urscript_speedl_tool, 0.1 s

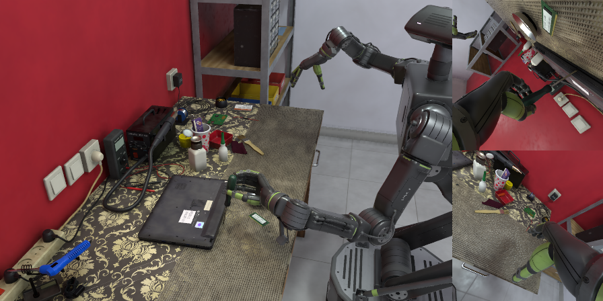R 311 661 1585, 0 100 0, -96 0 29, 96, tips 15 -12 123, 21 106 124, 4 106 125, -13 107 122, -28 104 102. L -2 741 1008, -97 -5 23, -22 -15 -96, 20, tips 16 -27 124, 21 -62 125, 4 -62 125, -12 -62 121, -28 -59 109. Camera 880, -1 52 86, 100 2 0

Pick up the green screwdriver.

speedl(in_tool([0.000, 0.000, 0.000, 0.00, 0.00, 0.00]), a=5) # right
rq_move(0) # right
set_thumb([0.000, 0.000, 0.000]) # right
set_index([0.000, 0.000, 0.000]) # right
set_middle([0.000, 0.000, 0.000]) # right
set_ring([0.000, 0.000, 0.000]) # right
set_little([0.000, 0.000, 0.000]) # right
speedl(in_tool([0.050, -0.006, 0.022, 0.00, 0.00, 0.00]), a=5) # left
rq_move(242) # left
set_thumb([0.000, 0.000, 0.000]) # left
set_index([0.000, 0.000, 0.000]) # left
set_middle([0.000, 0.000, 0.000]) # left
set_ring([0.000, 0.000, 0.000]) # left
set_little([0.000, 0.000, 0.000]) # left
